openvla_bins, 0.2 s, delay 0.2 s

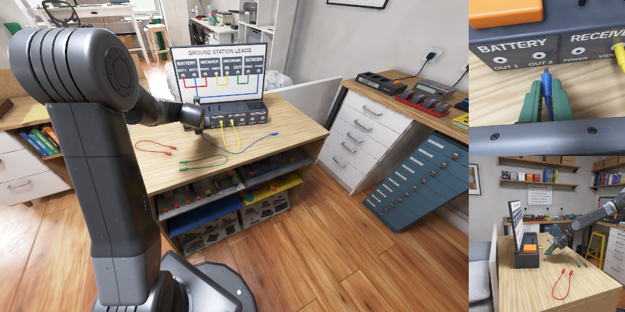R -161 -134 822, -9 3 100, 99 -9 9, 12. Base. Head -60 45. Camera 540, 0 -71 -71

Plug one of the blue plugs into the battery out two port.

127 127 128 128 128 128 0 128 128 128 128 128
